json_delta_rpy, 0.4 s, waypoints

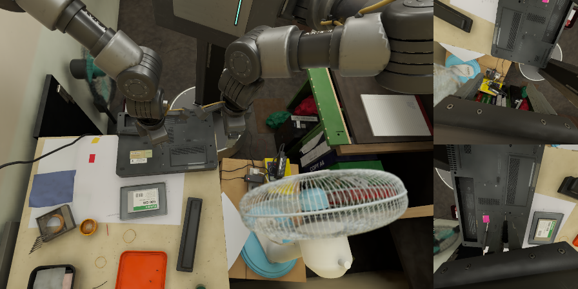R 449 -40 860, 0 0 -100, 73 69 0, 10. L 373 149 928, 0 0 -100, -91 -42 0, 92. Base. Camera 681 157 1529, -38 -3 -92, -32 94 10

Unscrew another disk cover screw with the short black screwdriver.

{"right": {"position": {"x": 0.3, "y": 0.5, "z": 2.6}, "rotation": {"roll": -0.1, "pitch": 0.0, "yaw": -19.0}, "grip": 0.00}, "left": {"position": {"x": 0.5, "y": 0.0, "z": -0.3}}, "base": {"forward": 0.2, "left": 0.0, "turn_left": 0.0}}
